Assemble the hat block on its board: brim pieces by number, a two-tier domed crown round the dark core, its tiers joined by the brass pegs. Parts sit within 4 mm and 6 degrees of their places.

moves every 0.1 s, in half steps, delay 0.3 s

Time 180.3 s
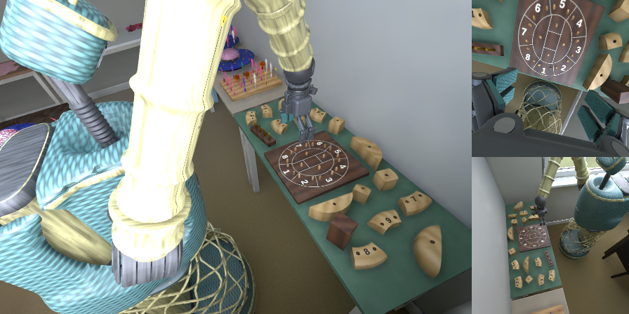C545 R536636403500600500534500406112e497497324

hold
B500500502
B500500507
B500500515
B500500522
R498500502 B500500529
B500500536
B500500543
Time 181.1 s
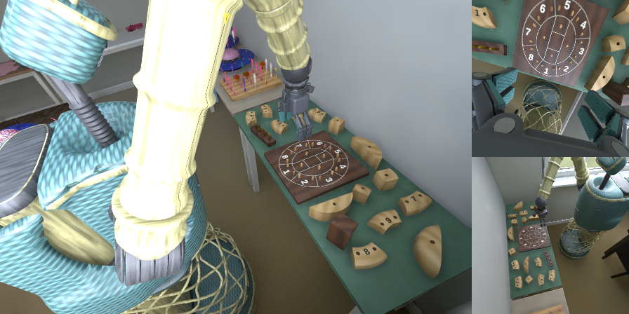C545 R535636406500600500536500407112e498497326

R500500502 B500500549
B500500554
R498500502 B500500559
B500500564
B500500569
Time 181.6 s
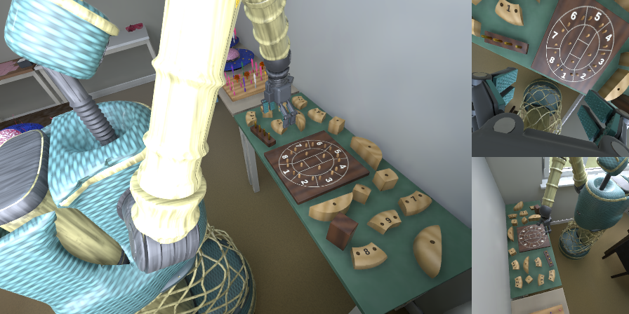C545 R522636427500600500551500414112e499497340

B500500573
B500500576
B500500578
B500500580
R498500500 B500500582
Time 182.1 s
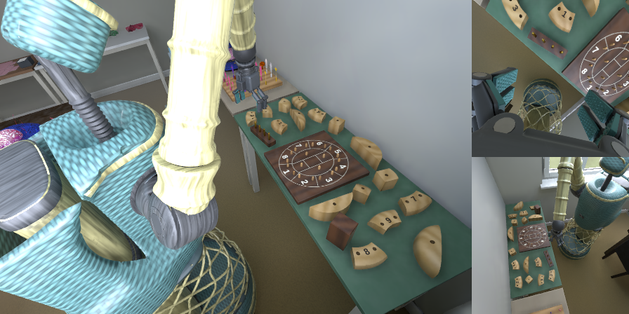C545 R496636455500600500571500430112e496497364

B500500582
B500500582
B500500582
B500500580
B500500578
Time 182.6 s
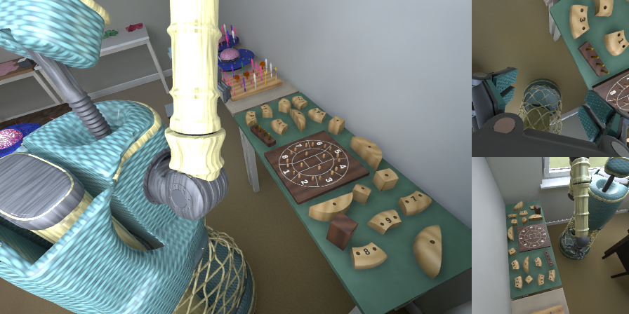C545 R456636477500600500590500456112e484497391

B500500576
B500500572
B500500568
B500500564
B500500560
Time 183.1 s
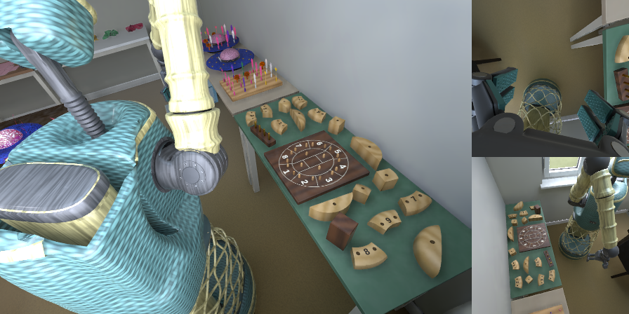C545 R413636487500600500599500484112e465497413

R502498500 B500500554
B500500548
B500500542
B500500536
B500500529
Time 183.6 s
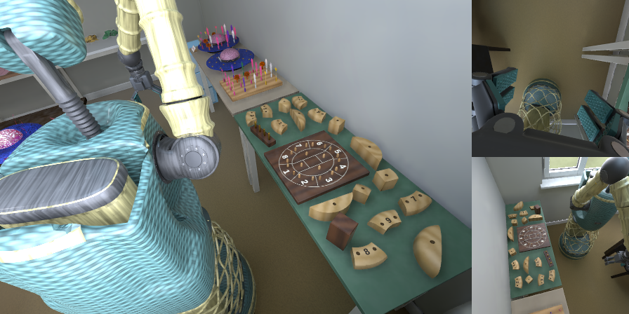C545 R379636485500600500600500508112e446497426

R502500500 B500500522
B500500514
R502500500 B500500507
B503500502
B511500500
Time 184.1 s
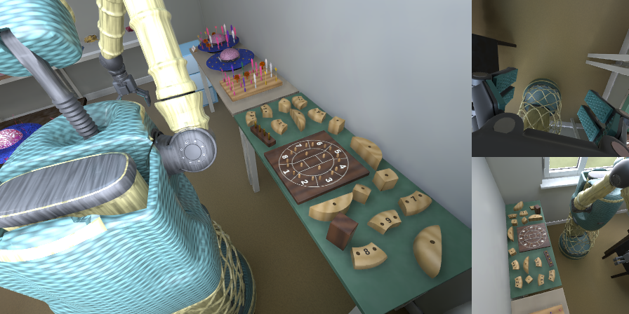C545 R363636481500600500598500519112e435497431

B523500499
B534500499
B543500500
B551500500
B557500500
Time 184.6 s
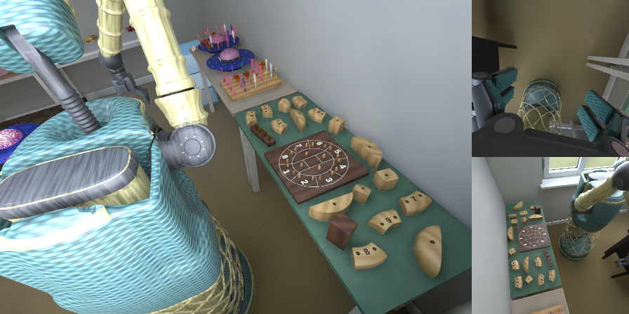C545 R361635485500600500598500520112e433496436

B562500500
B564500500
B565500500
B564500500
B559500500
